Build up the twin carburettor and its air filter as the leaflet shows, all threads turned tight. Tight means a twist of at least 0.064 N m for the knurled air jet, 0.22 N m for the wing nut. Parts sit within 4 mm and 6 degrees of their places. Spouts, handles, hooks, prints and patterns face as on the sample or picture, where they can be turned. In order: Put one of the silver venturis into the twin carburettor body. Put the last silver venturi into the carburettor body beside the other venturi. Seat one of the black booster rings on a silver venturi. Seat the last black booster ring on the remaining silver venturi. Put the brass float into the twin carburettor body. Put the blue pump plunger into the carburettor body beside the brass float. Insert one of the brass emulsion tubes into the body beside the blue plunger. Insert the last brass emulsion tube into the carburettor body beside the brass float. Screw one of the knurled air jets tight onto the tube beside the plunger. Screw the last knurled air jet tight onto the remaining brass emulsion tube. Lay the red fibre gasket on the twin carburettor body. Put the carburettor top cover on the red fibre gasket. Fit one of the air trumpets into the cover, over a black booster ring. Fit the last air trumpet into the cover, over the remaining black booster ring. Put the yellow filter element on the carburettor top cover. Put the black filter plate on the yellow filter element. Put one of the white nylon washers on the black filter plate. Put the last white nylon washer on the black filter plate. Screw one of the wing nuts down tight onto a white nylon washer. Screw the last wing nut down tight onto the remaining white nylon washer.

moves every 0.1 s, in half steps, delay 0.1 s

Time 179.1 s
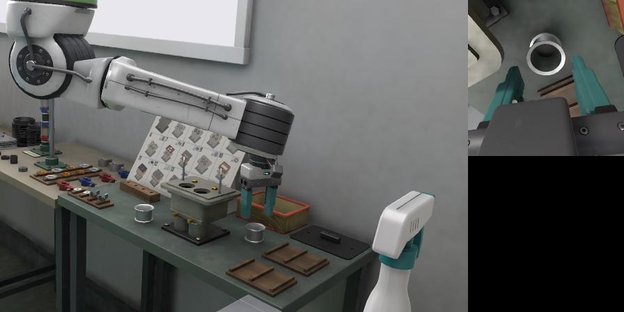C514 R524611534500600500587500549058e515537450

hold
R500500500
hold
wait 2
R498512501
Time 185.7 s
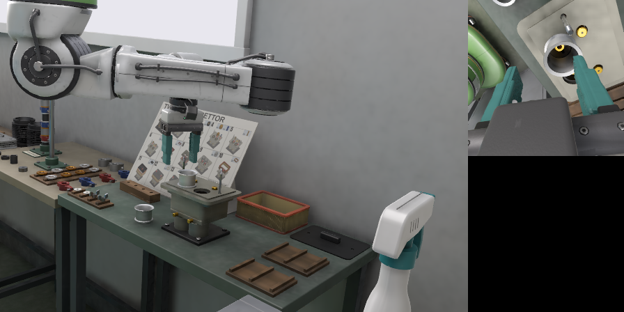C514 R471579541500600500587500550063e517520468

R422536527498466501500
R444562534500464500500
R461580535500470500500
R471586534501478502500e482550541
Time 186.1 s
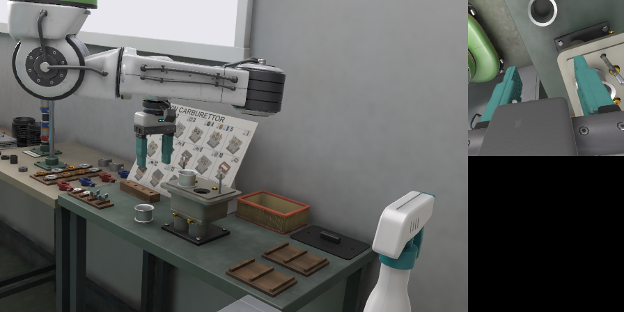C514 R455586546500600500573500568063e514525483

R480588529500488500500e483548533
R486584523502494499500e484548522
R493570513
R497552505
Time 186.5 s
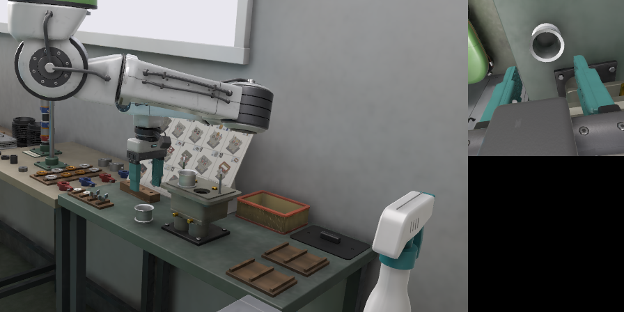C514 R450606552500600500565500576063e509538491

R498528501
R500512500500500500500
hold
hold
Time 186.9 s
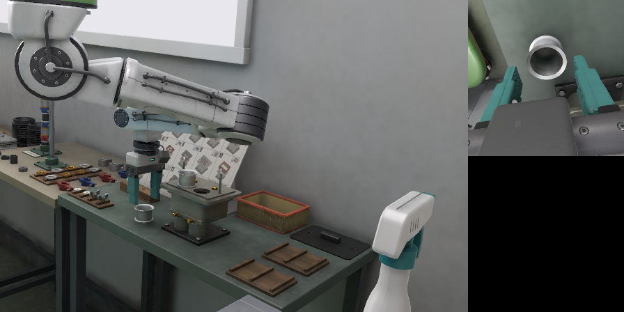C514 R450612553500600500565500576063e509541491

hold
hold
R500512500
R500526500
R499530498
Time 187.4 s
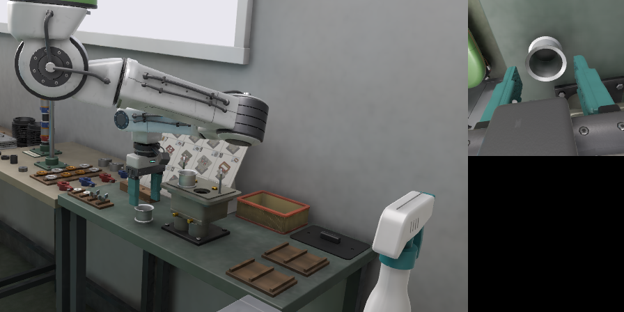C514 R450614553500600500565500576063e508542491

R499524498
R500514500
R500508500
hold
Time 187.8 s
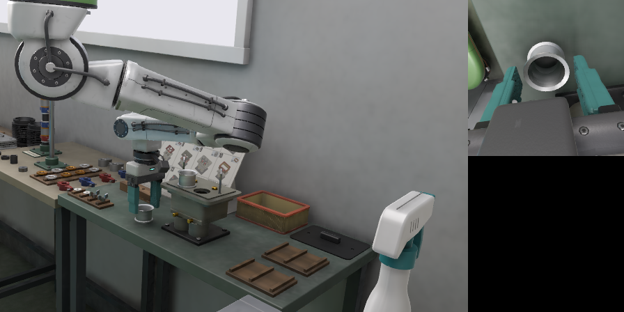C514 R450618553500600500565500576063e508544491

hold
hold
R500498500500500500480
hold
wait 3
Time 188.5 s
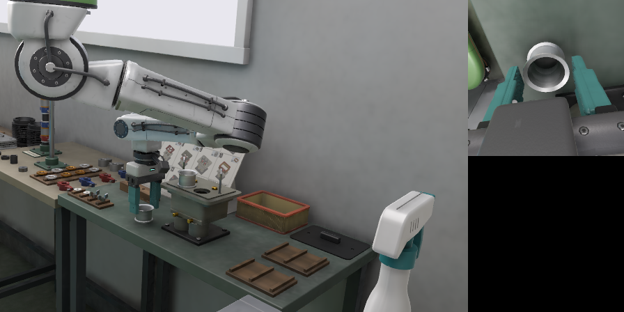C514 R450618553500600500565500576054e508544491

hold
R500486500
R502462499
R503434497500500500490
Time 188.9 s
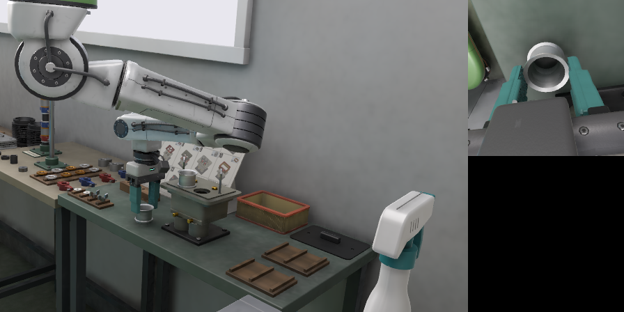C514 R450617553500600500565500576050e508544491

R509414495e517442495
R513402494
R515398493
R518398490
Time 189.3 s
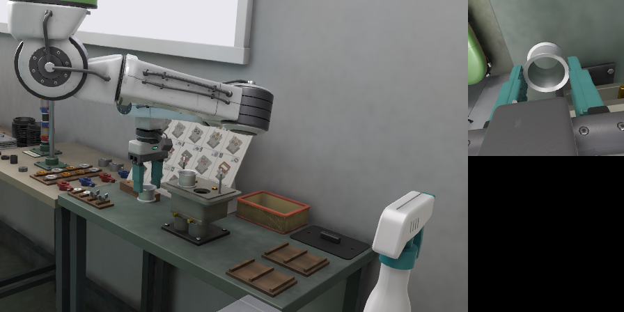C514 R452600552500600500565500576049e511533490

R526402488
R536408482
R551418476
R568440468e517456428
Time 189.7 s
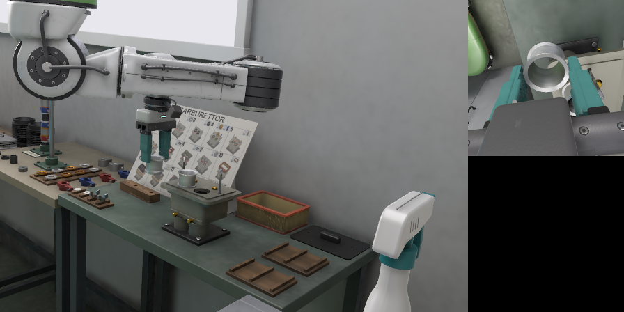C514 R457580549500600500565500576049e514521484

R582468462e515472416
R591488457
R593500456
R582522462
